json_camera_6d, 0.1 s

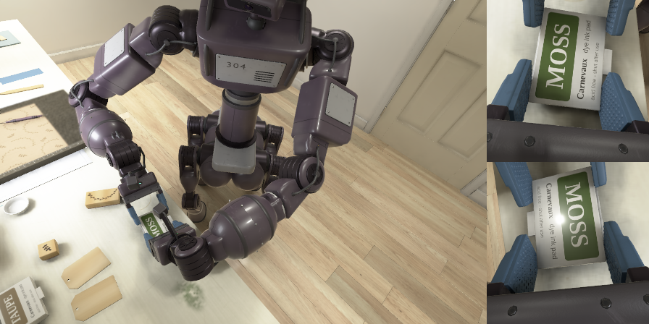R -252 140 732, 39 92 8, -80 38 -47, 68. L -208 189 700, -61 -8 79, 78 -28 57, 68. Camera 696, 13 -66 -74
{"right": {"position": [-0.252, 0.140, 0.732], "rotation": [0.456, -0.121, -0.882, -0.799, 0.380, -0.465], "gripper": 0.068}, "left": {"position": [-0.208, 0.189, 0.700], "rotation": [-0.178, -0.957, -0.227, 0.776, -0.279, 0.566], "gripper": 0.068}}

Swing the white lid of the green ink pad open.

{"right": {"position": [-0.253, 0.140, 0.730], "rotation": [0.418, -0.100, -0.903, -0.805, 0.419, -0.420], "gripper": 0.050}, "left": {"position": [-0.208, 0.193, 0.705], "rotation": [-0.177, -0.958, -0.225, 0.773, -0.277, 0.571], "gripper": 0.050}}
